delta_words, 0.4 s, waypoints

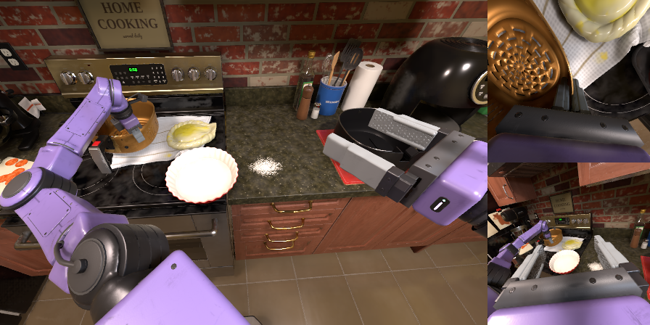R 156 163 212, -57 7 82, 82 1 57, 94. L -409 490 606, 0 98 18, 70 12 -70, 8. Camera 587, 0 72 69, 100 0 0

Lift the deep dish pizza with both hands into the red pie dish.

R right 1 near 2 tipaway 0 L left 97 up 2 near 38 tipaway 1 cw 2 tipleft 1 close 8
